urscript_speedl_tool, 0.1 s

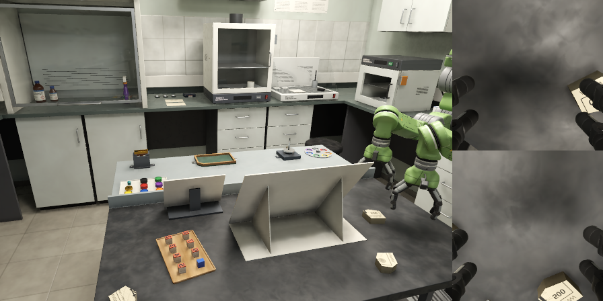R 588 539 1072, 1 100 1, 77 0 -64, 107, tips 18 -63 147, 18 60 147, -18 60 147, -18 -60 147. L 628 537 866, 0 100 0, -87 0 49, 97, tips 18 56 147, 18 -57 147, -18 -57 147, -18 57 147. Base. Camera 637, 1 37 93, 100 -2 0

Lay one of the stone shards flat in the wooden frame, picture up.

speedl(in_tool([-0.269, 0.065, 0.011, 0.00, 0.00, -1.36]), a=5) # right
rq_move(78) # right
set_thumb([0.000, 0.103, 0.004]) # right
set_index([0.000, -0.158, 0.002]) # right
set_middle([0.000, -0.158, 0.002]) # right
set_ring([0.000, 0.158, 0.002]) # right
speedl(in_tool([0.130, -0.007, -0.002, 0.01, -0.02, -1.69]), a=5) # left
rq_move(63) # left
set_thumb([0.000, 0.000, 0.000]) # left
set_index([0.000, 0.000, 0.000]) # left
set_middle([0.000, 0.000, 0.000]) # left
set_ring([0.000, 0.000, 0.000]) # left
set_base([0.000, 0.000, 0.00])
